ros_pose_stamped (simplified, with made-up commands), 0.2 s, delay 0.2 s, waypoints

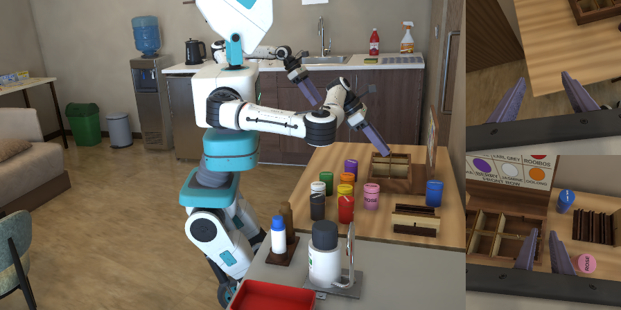R 561 -109 953, 58 -14 -81, -24 -97 -1, 23. L 371 395 1010, 54 -20 -82, -34 -94 0, 70. Base. Camera 262 -1449 1459, -14 93 -35, 99 12 -8
right_pose: {position: {x: 0.5614, y: -0.1093, z: 0.9525}, orientation: {x: 0.943, y: -0.116, z: 0.309, w: 0.034}}
right_gripper: {position: 0.0227}
left_pose: {position: {x: 0.3714, y: 0.3950, z: 1.0101}, orientation: {x: 0.939, y: -0.166, z: 0.297, w: 0.054}}
left_gripper: {position: 0.0698}
base: {forward: 0.0000, left: 0.0000, turn_left: 0.000}

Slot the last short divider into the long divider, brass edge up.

right_pose: {position: {x: 0.5482, y: -0.2034, z: 0.9482}, orientation: {x: 0.945, y: -0.113, z: 0.305, w: 0.036}}
left_pose: {position: {x: 0.3709, y: 0.3953, z: 1.0096}, orientation: {x: 0.939, y: -0.165, z: 0.297, w: 0.053}}
